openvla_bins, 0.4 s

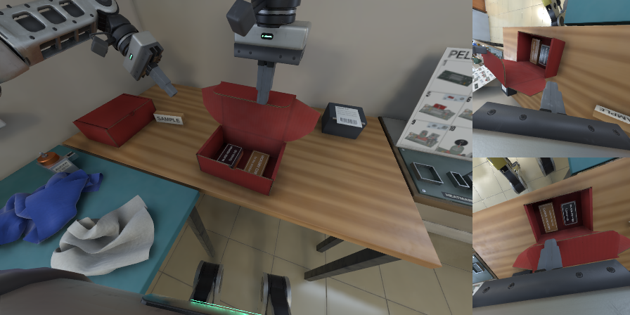R 56 -127 330, 0 67 74, -92 -30 27, 0. L -178 -182 433, 59 70 40, -70 20 69, 0. Base. Head 9 48. Camera 391, 0 -67 -74

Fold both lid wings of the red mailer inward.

172 118 96 129 127 129 0 128 128 128 128 128 128 0 128 128 128 128 128
